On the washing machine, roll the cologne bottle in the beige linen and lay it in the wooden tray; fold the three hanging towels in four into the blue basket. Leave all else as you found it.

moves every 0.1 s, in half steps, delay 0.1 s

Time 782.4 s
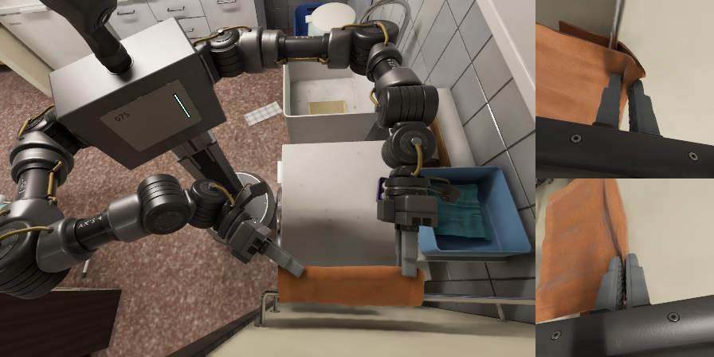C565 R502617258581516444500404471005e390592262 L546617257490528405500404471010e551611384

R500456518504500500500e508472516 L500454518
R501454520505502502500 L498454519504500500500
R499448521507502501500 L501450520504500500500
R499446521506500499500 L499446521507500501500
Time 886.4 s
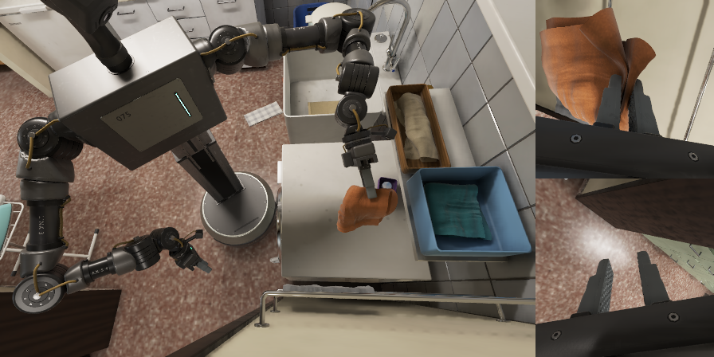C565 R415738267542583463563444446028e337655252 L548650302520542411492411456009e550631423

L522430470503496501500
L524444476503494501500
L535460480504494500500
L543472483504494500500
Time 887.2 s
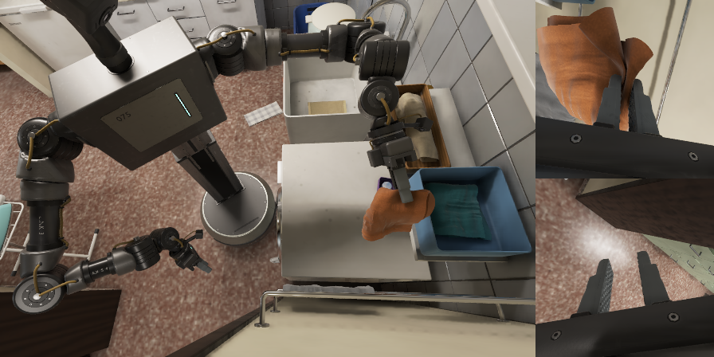C565 R416738267542583463563444446028e337655252 L559632293525545414495412452009e553626407

hold
hold
hold
hold
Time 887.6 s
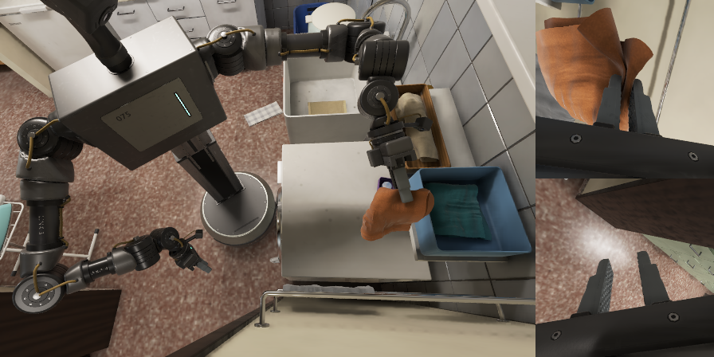C565 R415738267542583463563444446028e337655252 L559632293525545414495412452009e553626407

hold
L498500501
hold
hold
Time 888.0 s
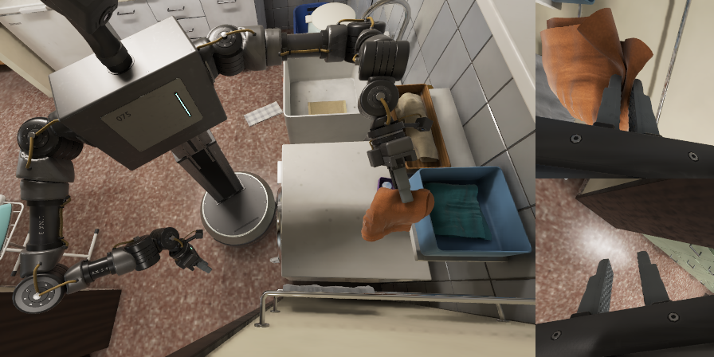C565 R415738267542583463563444446028e337655252 L559632293525545414495412452009e553626407

hold
hold
hold
hold
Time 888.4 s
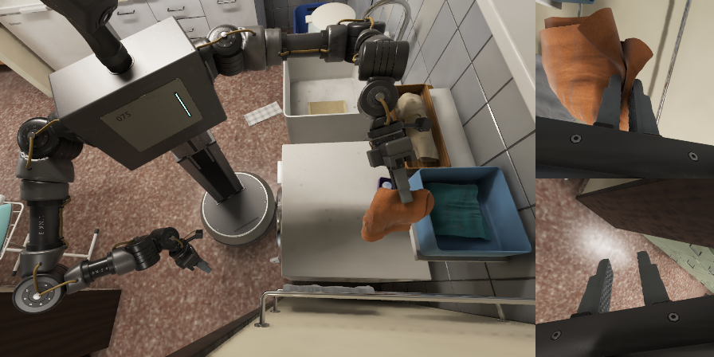C565 R415738267542583463563444446028e337655252 L558632293525545414495412452009e553626407

hold
hold
hold
hold
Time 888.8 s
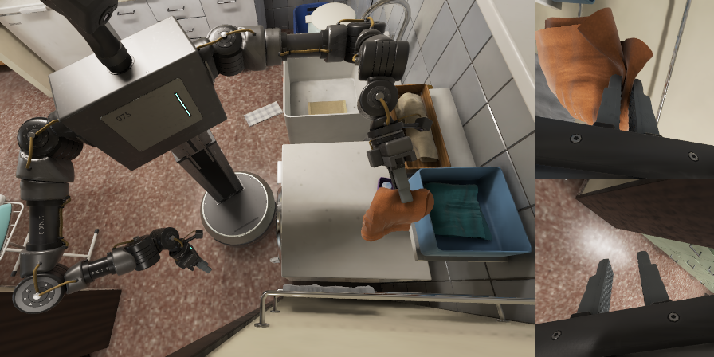C565 R415738267542583463563444446028e337655252 L558632293525545414495412452009e553626407

hold
hold
hold
hold
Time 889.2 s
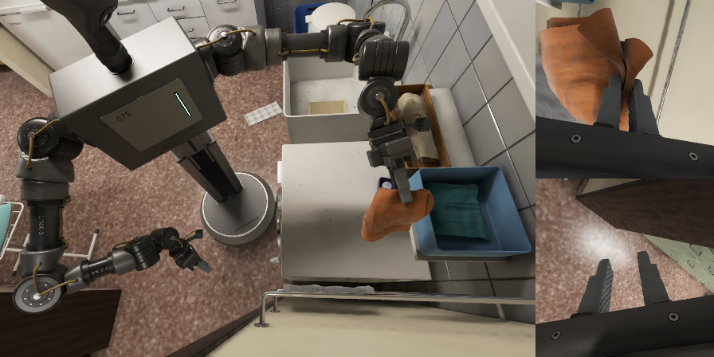C565 R415738267542583463563444446028e337655252 L558632293525545414495412452009e553626407

hold
L516494501
L537488503502500499500
L564480506502502499500
L580478507502502499500
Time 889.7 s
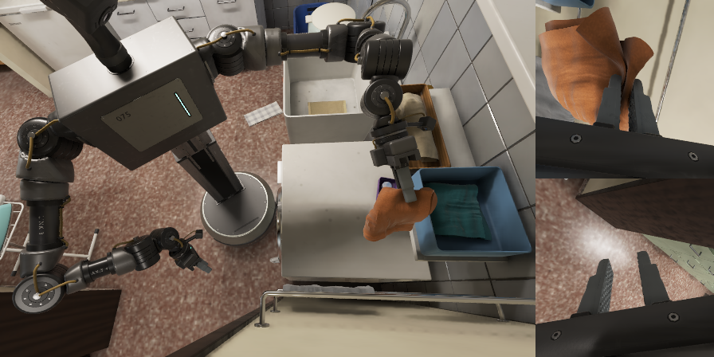C565 R415738267542583463563444446028e337655252 L561631293525545414495412452009e553626408

L589478507502502499500
L589484507
L581492504501496497500
L573496501498492496500
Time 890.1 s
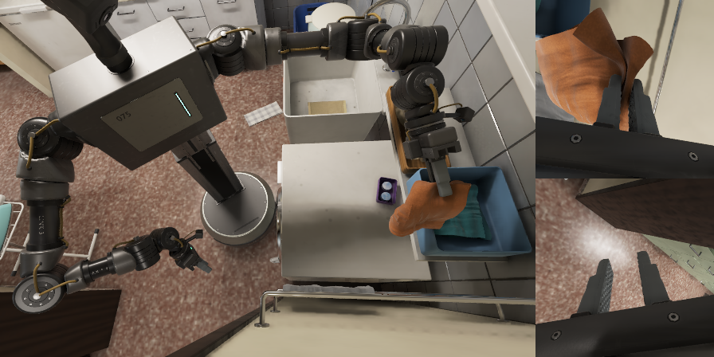C565 R416738268542583463563444446028e337655252 L578627295523547415494413451009e553624407

L571502500497488497500
L571504500495486498500
L569506501493484499500e500500500
L562506500492482497500e500502500
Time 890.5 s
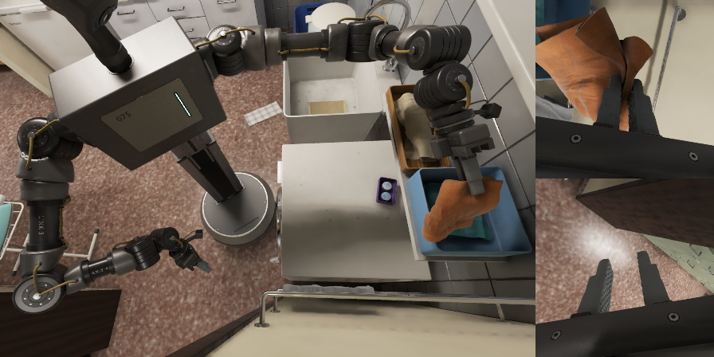C565 R415738267542583463563444446028e337655252 L592627295529545415496412452009e553624405

L550508499492484497500e500504500
L539510498497488497500e499510494
L528514494504492498500
L521518493511494499500
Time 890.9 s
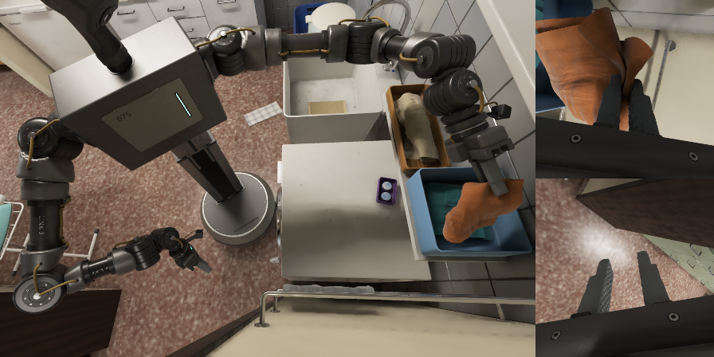C565 R416738268542583463563444446028e337655252 L602629294538541417499411455009e553624404

L514526487518496501500
L509530487524498500500
L506532484524498500500
L505532482522498501500
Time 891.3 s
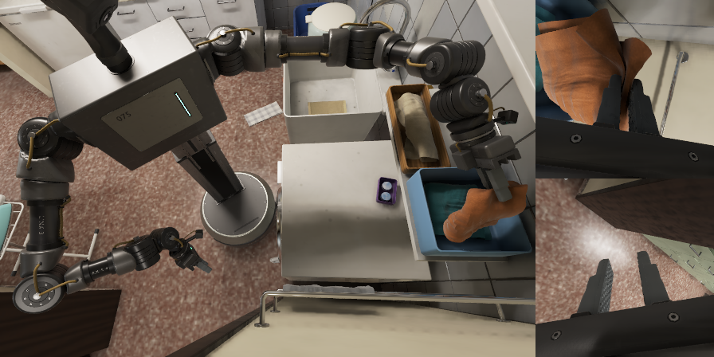C565 R416738267542583463563444446028e337655252 L606634292541549423500416446009e553623397

L503536477516500501500
L501534469
L498534463504502500500
L498532463503502501500
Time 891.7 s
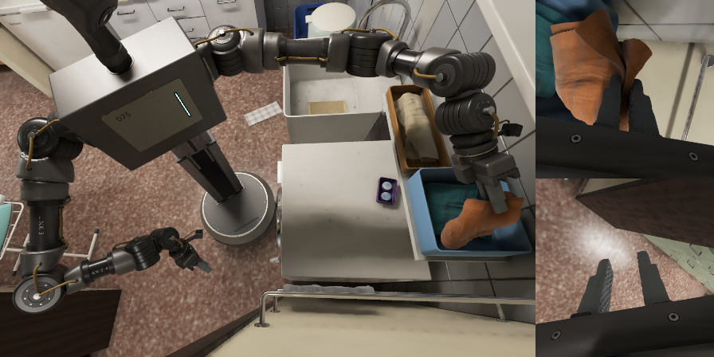C565 R415738267542583463563444446028e337655252 L606640288540557428500422438009e552621389

L498528468503502501500
L498524477504502500500
L499514487
hold
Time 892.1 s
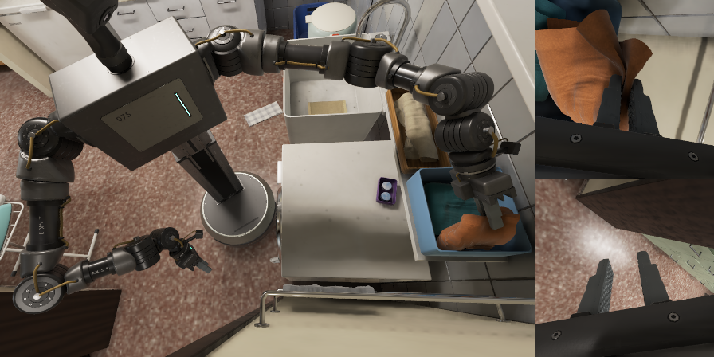C565 R416738267542583463563444446028e337655252 L606646282539559429499423436009e550623383

hold
hold
hold
hold
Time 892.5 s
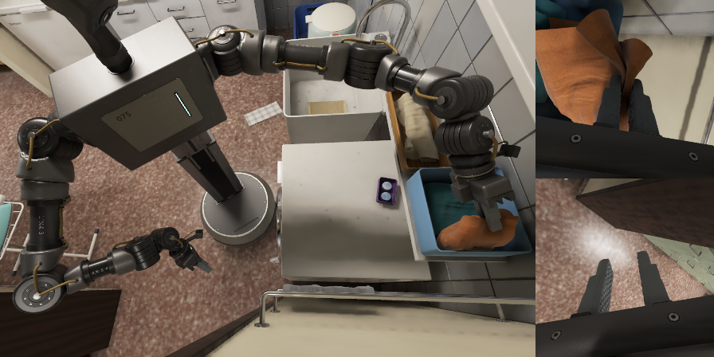C565 R415738268542583463563444446028e337655252 L606647281539559429499423436009e550623382

hold
hold
hold
hold
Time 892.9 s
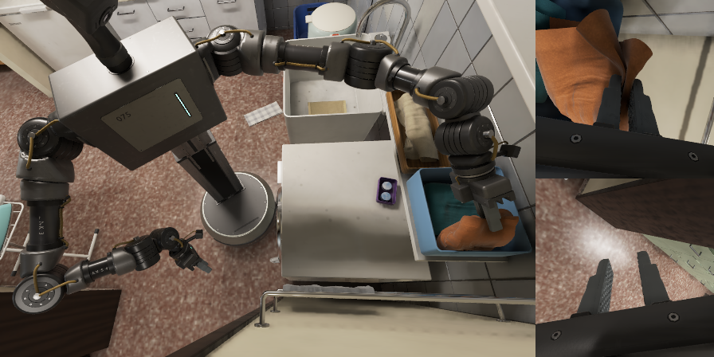C565 R415738267542583463563444446028e337655252 L606647281539559429499423436009e550623382

L499490498498500501500
L497480497496500500500
L497464497493500499500
L495454498491498500500
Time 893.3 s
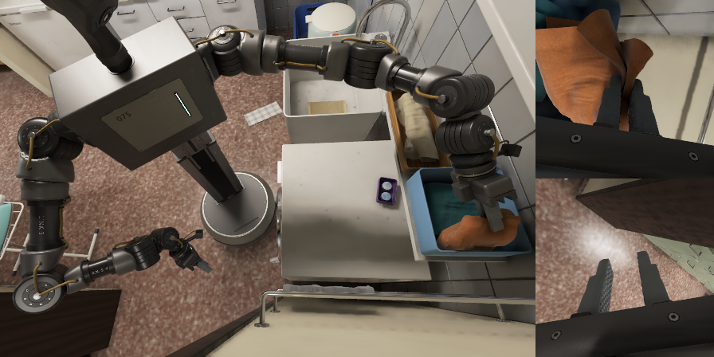C565 R416738267542583463563444446028e337655252 L606645281539558428499422437009e550622382

L494448496489498501500
L493452494487498500500
L492458488487500500500
L492466482487500500500
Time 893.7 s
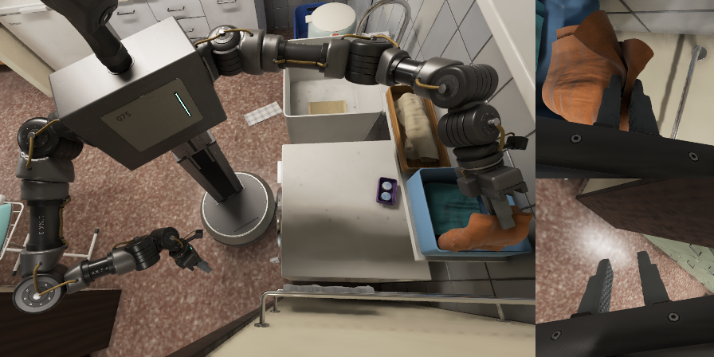C565 R415738267542583463563444446028e337655252 L605636280540553425500418442009e551621383

L492470473487500500500
L491472467487500500500
L491478462489500501500
L492484459491500500500
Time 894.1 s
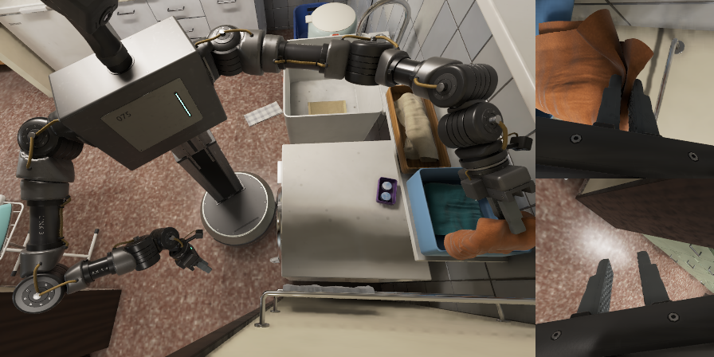C565 R416738267542583463563444446028e337655252 L604630275540546421499414449009e550621382

L496494458494500501500
L496500453496500500500
L500506452
L500512452497500499500
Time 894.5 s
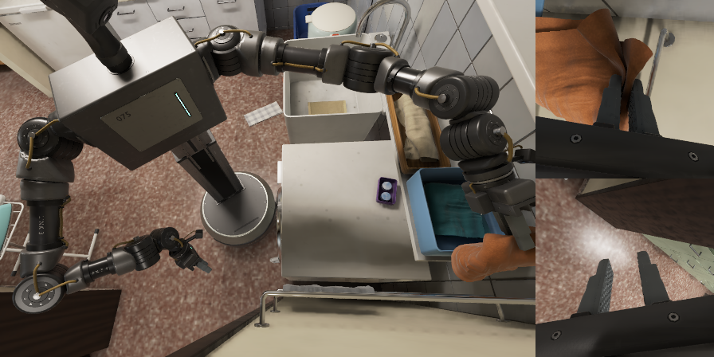C565 R415738267542583463563444446028e337655252 L603629267539543419500412453009e548620375

L499514461
L497516470
L500520487
L503526497
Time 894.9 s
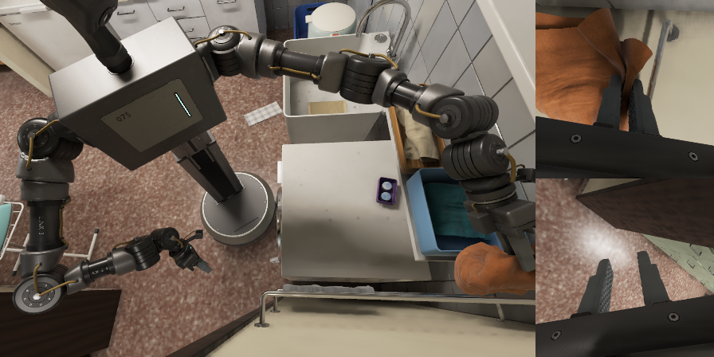C565 R415738267542583463563444446028e337655252 L603631259540543419499411453009e546620368

L509534505
L511540506498502501500
L512538508
L509532509
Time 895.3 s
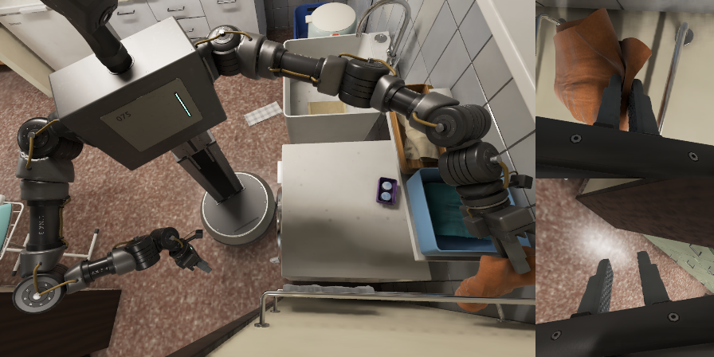C565 R415738268542583463563444446028e337655252 L604637259539542418499411454009e546623368

L506524517502500499500
L504516522506498499500
L504514533515498500500
L502512539520500500500
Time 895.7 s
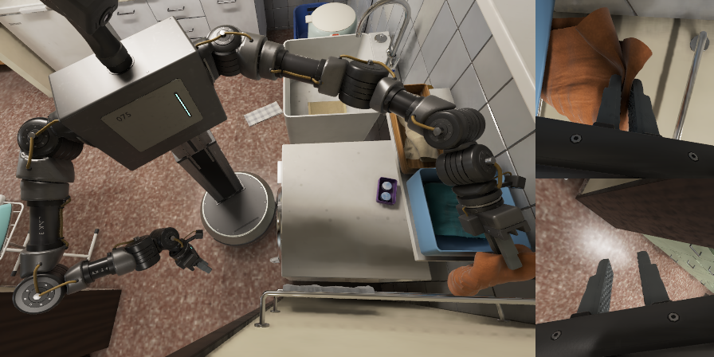C565 R416738267542583463563444446028e337655252 L606643262539544419499412452009e546626370

L502514543522500499500
L502514543520500500500
L502516543516500501500
L500516538513500500500
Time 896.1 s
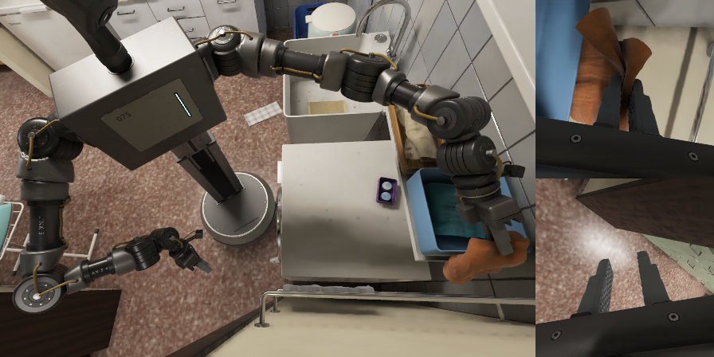C565 R415738267542583463563444446028e337655252 L606646270540553425499419441009e548623373

L500514524
L501506511
hold
hold
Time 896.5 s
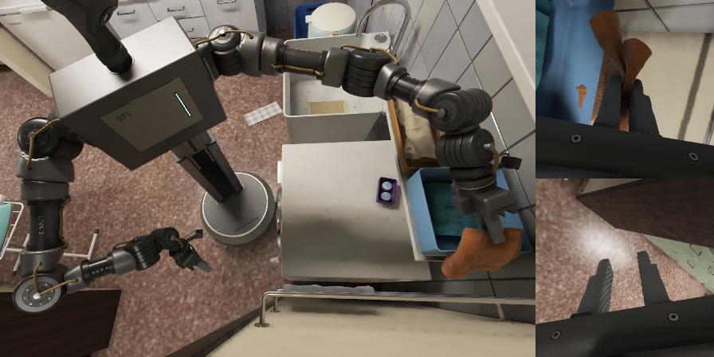C565 R415738268542583463563444446028e337655252 L606648275540557428499422437009e549623376

hold
hold
hold
L498500501503500501500
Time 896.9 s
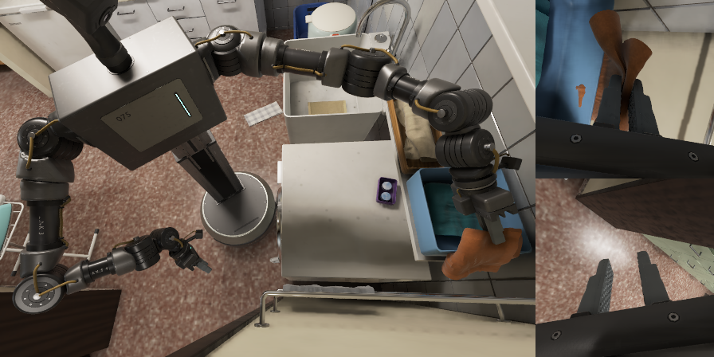C565 R415738267542583463563444446028e337655252 L606648275540557428499422437009e549623376

hold
hold
hold
hold
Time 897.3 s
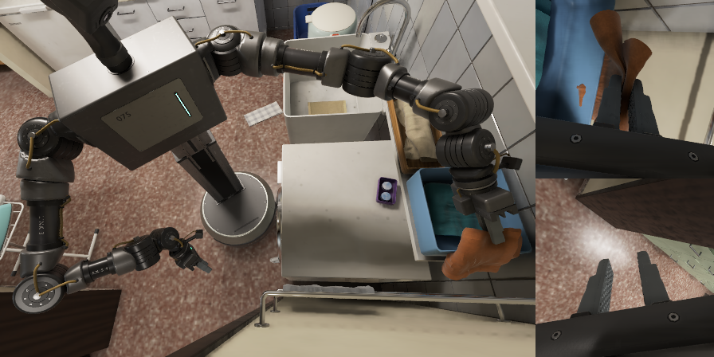C565 R415738267542583463563444446028e337655252 L606648275540558429499423436009e549623376

L500508515504500498500
L500516529506500499500
L501522541509500500500
L500522544509500500500
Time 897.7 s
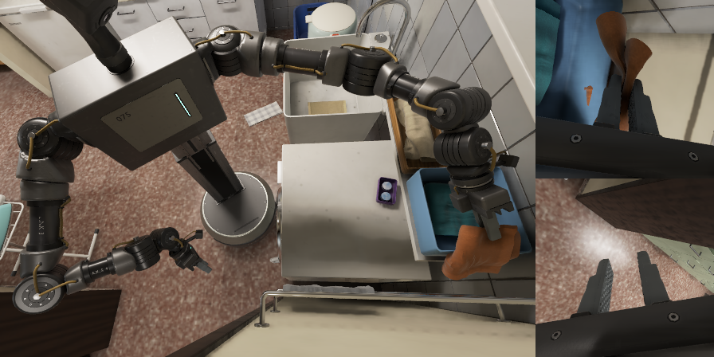C565 R415738267542583463563444446028e337655252 L606650278540560430499424435009e549623378

L500520544511500499500
L499518540513500500500
L499510527
hold
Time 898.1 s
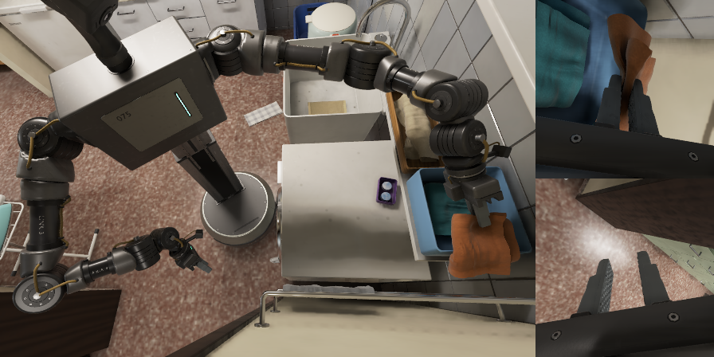C565 R416738268542583463563444446028e337655252 L606654286540564435499429430009e550624383

hold
L500500500
hold
hold
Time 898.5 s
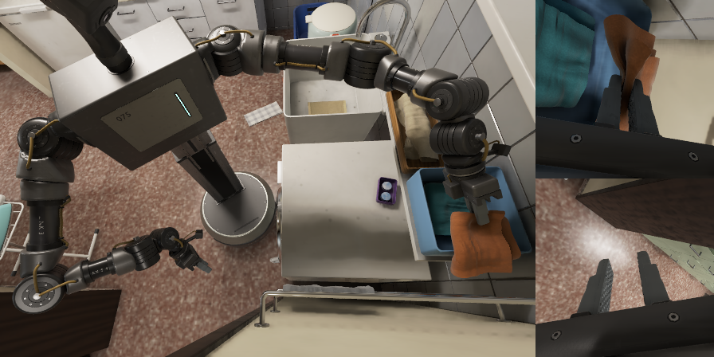C565 R415738267542583463563444446028e337655252 L606654286540565435499430429009e551624384

hold
hold
hold
hold
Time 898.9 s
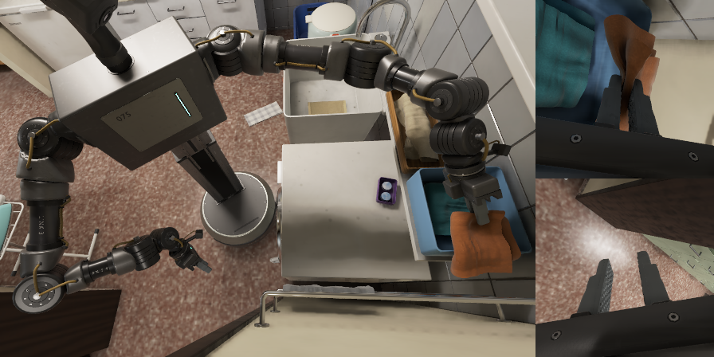C565 R415738267542583463563444446028e337655252 L606654286540565435499430429009e551624384

hold
hold
hold
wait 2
L499506518506500499500
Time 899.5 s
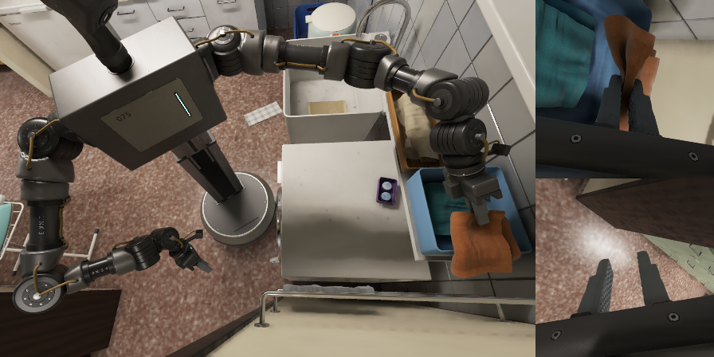C565 R415738267542583463563444446028e337655252 L606654286540565435499430429009e551624384

L501512535513500499500
L500516544517500499500
L500514542518500501500
L501512539516500501500
